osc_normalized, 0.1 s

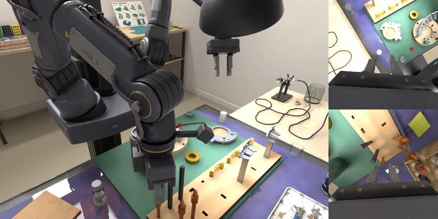R 560 -179 115, 0 0 -100, 86 -50 0, 26. L 359 301 199, 35 -24 -91, -57 -82 0, 35. Base. Camera 795 -361 488, -66 56 -51, 65 76 0

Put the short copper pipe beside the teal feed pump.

[-0.001, 0.000, -0.003, 0.000, 0.000, 0.000, 0.53, 0.000, 0.000, 0.000, 0.000, 0.000, 0.000, 0.36, 0.000, 0.000, 0.000]
